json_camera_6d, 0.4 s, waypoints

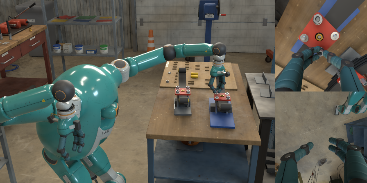R -227 211 1138, 3 91 41, 42 -39 82, 40, tips 0 -29 145, 12 28 146, -12 28 146. L 436 -9 1818, 4 91 42, -88 23 -42, 6, tips 0 13 145, 12 -9 147, -12 -11 146. Base. Camera 886, -4 -91 -41
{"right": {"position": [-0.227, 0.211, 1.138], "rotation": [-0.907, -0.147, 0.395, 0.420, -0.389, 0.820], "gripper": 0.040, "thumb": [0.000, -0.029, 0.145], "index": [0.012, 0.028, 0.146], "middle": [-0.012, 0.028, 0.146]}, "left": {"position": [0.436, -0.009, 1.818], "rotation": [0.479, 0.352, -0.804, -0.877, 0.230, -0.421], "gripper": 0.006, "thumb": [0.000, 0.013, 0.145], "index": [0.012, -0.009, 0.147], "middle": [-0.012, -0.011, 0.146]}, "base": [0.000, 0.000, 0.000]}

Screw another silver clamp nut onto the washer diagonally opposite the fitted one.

{"right": {"position": [-0.227, 0.212, 1.138], "rotation": [-0.906, -0.141, 0.399, 0.421, -0.390, 0.819], "gripper": 0.041, "thumb": [0.000, -0.029, 0.145], "index": [0.012, 0.029, 0.147], "middle": [-0.012, 0.027, 0.146]}, "left": {"position": [0.436, -0.009, 1.820], "rotation": [-0.327, 0.401, -0.856, -0.944, -0.109, 0.310], "gripper": 0.000, "thumb": [0.000, 0.001, 0.140], "index": [0.012, -0.002, 0.145], "middle": [-0.012, 0.000, 0.141]}, "base": [0.000, 0.000, 0.000]}
